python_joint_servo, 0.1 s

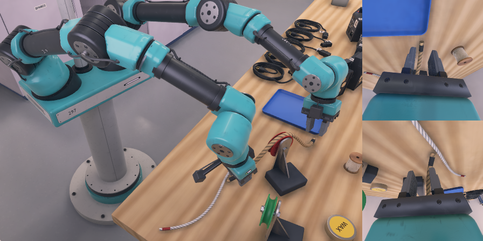R joints -16 67 55 -3 53 -60, 808 -8 861, 8 32 -94, -97 23 -1, 30. L joints 3 69 39 -14 61 -88, 872 314 856, 19 -12 -97, 98 3 18, 30. Camera 1036 -455 1491, -53 52 -67, 71 71 -1
right.servo_j([-0.273, 1.175, 0.968, -0.057, 0.927, -1.046])
right.gripper.move(0.030)
left.servo_j([0.050, 1.200, 0.681, -0.239, 1.069, -1.539])
left.gripper.move(0.030)

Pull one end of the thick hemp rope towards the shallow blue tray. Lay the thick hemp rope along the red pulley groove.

right.servo_j([-0.303, 1.105, 1.026, -0.153, 0.990, -0.962])
left.servo_j([0.035, 1.108, 0.784, -0.287, 1.065, -1.506])
